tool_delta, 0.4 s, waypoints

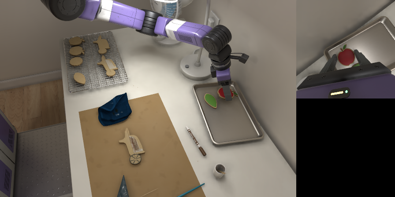R 327 731 659, 37 93 -5, -14 0 -99, 67. Camera 774, 0 76 65, 100 0 0

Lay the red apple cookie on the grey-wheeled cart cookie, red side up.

R455570450489500529498
